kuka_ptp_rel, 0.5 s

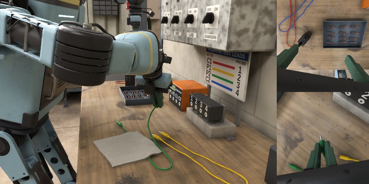R joints 91 40 -89 112 73 -62 12, 453 -85 93, 19 37 -91, 88 -47 -1, 11. L joints 7 129 6 119 124 -70 28, 358 393 280, 0 0 -100, 0 -100 0, 110. Torso joints 489. Base. Camera 405 -869 363, -3 96 -28, 100 3 0

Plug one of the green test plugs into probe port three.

R: PTP_REL {A1 1.21, A2 -6.63, A3 1.39, A4 -9.81, A5 -11.74, A6 -9.07, A7 36.59}
R: GRIP(0.5)
L: PTP_REL {A1 -0.19, A2 0.04, A3 0.06, A4 -0.04, A5 0.00, A6 0.06, A7 0.01}
